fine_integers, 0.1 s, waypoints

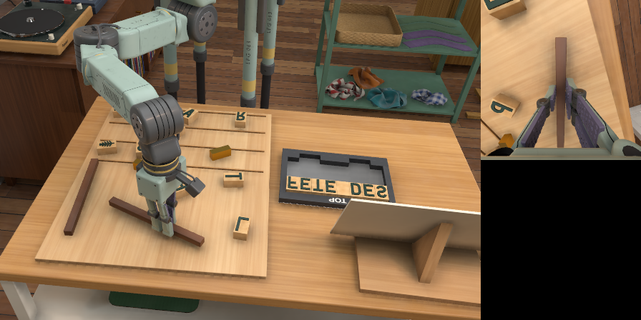R 815 199 42, 0 0 -100, 99 -16 0, 15. Base. Camera 1369 521 728, -73 -23 -64, -33 94 3
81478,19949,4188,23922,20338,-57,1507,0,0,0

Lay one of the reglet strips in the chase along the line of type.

81196,20344,7481,23841,20474,-128,907,-11,-17,-7
